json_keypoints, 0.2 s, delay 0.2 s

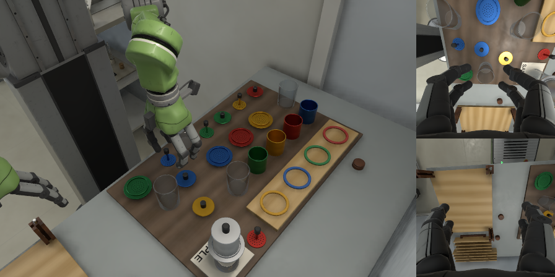R 344 -305 214, 0 0 -100, 0 100 0, 126, tips 18 -74 147, 18 74 147, -18 74 147, -18 -74 147. L 385 7 164, 0 0 -100, 100 3 0, 57, tips 18 39 146, 18 -34 147, -18 -34 147, -18 34 147. Base. Camera 786 -260 702, -50 46 -73, 72 70 -5
{"right": {"points": [344.0, -305.0, 333.9, 343.7, -378.0, 213.9, 343.7, -231.9, 213.9], "thumb": [18.4, -73.8, 146.7], "index": [18.4, 73.7, 146.7], "middle": [-18.4, 73.7, 146.7], "ring": [-18.4, -73.7, 146.7]}, "left": {"points": [385.0, 7.1, 284.2, 423.3, 8.4, 164.2, 346.6, 5.9, 164.3], "thumb": [18.4, 39.0, 146.4], "index": [18.4, -33.8, 146.5], "middle": [-18.4, -33.8, 146.5], "ring": [-18.4, 33.8, 146.5]}, "base": [0.0, 0.0, 0.000]}

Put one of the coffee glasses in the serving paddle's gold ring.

{"right": {"points": [343.8, -304.7, 334.0, 343.5, -377.7, 214.0, 343.5, -231.6, 214.1]}, "left": {"points": [385.2, -7.9, 269.2, 415.3, 13.4, 149.1, 354.1, -28.7, 149.3], "thumb": [18.4, 36.1, 146.3], "index": [18.4, -35.4, 146.7], "middle": [-18.4, -35.3, 146.7], "ring": [-18.4, 35.4, 146.7]}, "base": [0.1, -0.1, 0.000]}
